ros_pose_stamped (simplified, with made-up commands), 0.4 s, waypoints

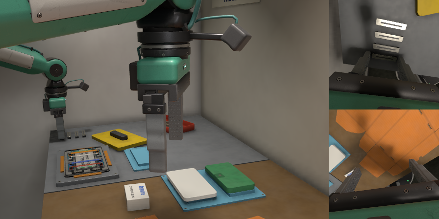R 530 11 194, 0 0 -100, 0 -100 0, 110. L 55 569 18, 1 0 -100, 48 -88 0, 62. Base. Camera 622 -423 353, -21 95 -24, 98 21 -3
right_pose: {position: {x: 0.5300, y: 0.0111, z: 0.1938}, orientation: {x: 1.000, y: 0.000, z: -0.001, w: 0.001}}
right_gripper: {position: 0.1100}
left_pose: {position: {x: 0.0546, y: 0.5688, z: 0.0181}, orientation: {x: -0.969, y: -0.245, z: -0.006, w: 0.001}}
left_gripper: {position: 0.0616}
base: {forward: 0.0000, left: 0.0000, turn_left: 0.000}

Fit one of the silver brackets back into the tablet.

right_pose: {position: {x: 0.5298, y: 0.0111, z: 0.1939}, orientation: {x: 1.000, y: 0.000, z: 0.000, w: 0.001}}
left_pose: {position: {x: 0.0553, y: 0.5681, z: 0.0164}, orientation: {x: -0.969, y: -0.245, z: -0.006, w: 0.001}}
left_gripper: {position: 0.0406}
base: {forward: 0.0001, left: 0.0001, turn_left: 0.000}
